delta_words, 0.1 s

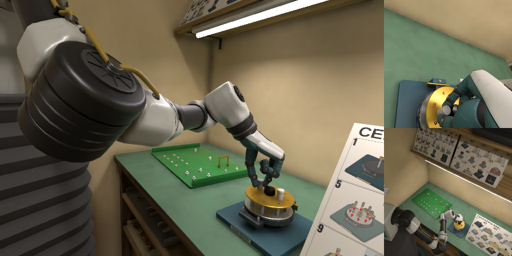R 179 224 497, 0 100 0, 100 0 4, 2, tips 15 34 124, 16 57 126, 6 44 68, -10 40 60, -21 39 54. Base. Camera 323, 1 19 98, 100 -4 0

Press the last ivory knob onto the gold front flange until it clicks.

R left 1 up 1 near 1 close 1t501507498i501492497m500500498r500501499l500501499 B500500500
